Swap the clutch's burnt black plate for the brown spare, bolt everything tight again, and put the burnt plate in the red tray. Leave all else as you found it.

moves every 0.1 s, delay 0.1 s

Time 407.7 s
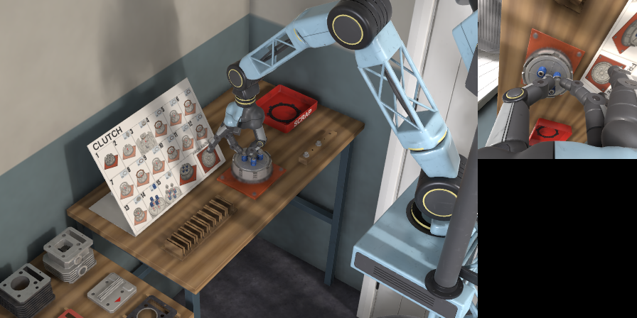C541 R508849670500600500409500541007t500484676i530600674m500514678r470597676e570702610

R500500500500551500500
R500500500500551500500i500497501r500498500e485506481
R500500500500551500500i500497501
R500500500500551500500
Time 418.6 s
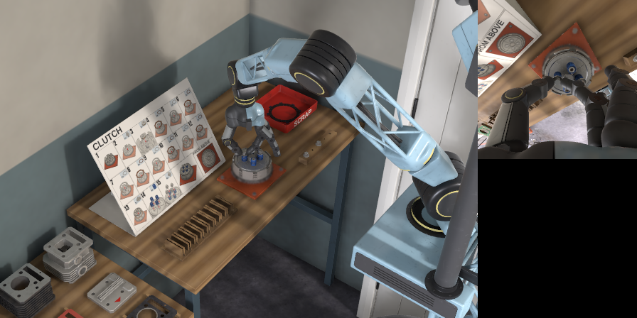C541 R508848670501600500598499519011t500482676i530595676m500516677r470596676e548716582

R501483500m500501500
R500479500i500512494m500501500r500513493
R500480501i500520489r500519489
R500484501i500517490m500501501r500520488
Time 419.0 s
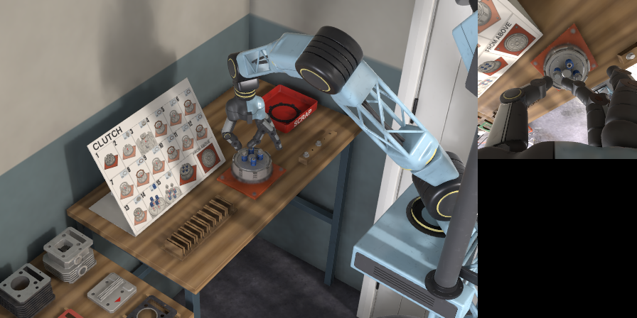C541 R508841670500600500598500519015t500479676i530601673m500518677r470602673e551713581

R500490500500500500500i500515490r500515489
R500496500i500511491r500510492
Ri500509493r500507494
hold
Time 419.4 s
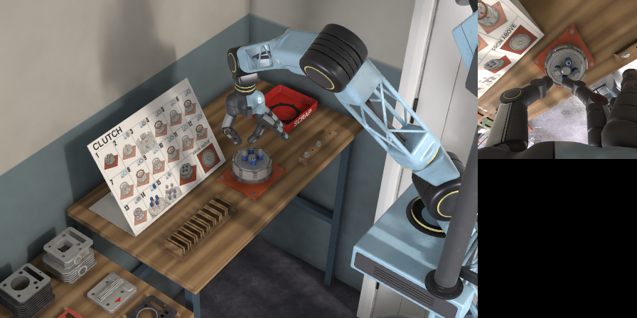C541 R508838670500600500598500519016t500479676i530620661m500519678r470621660e553711580

Ri500503498
Rt500499500m500501500
Rt500489504m500511503
Rt500466508m500534507
Rt500443504i500501499m500552503
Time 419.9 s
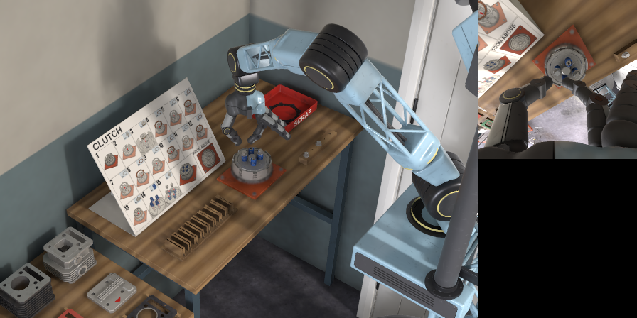C541 R508838670500600500598500519019t500478676i530624658m500520679r470624657e553711580

Rt500442498m500560496
Rt500453492i500502498m500544493
Rt500474493
Rt500487496
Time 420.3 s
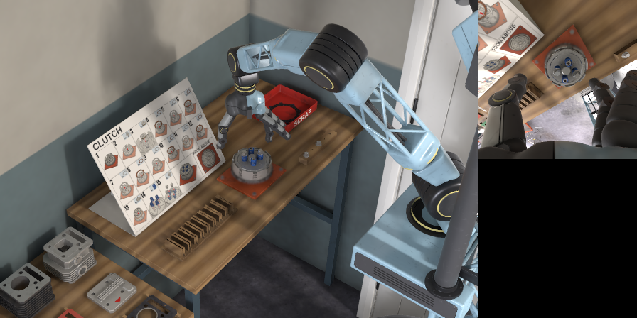C541 R508838670500600500598500519138t500420680i530623659m500582681r470624657e553711580

Rt500494498
Rt500499499i500502498m500498500
R502500501t500504499m500495500
R504500502t500508500m500491500
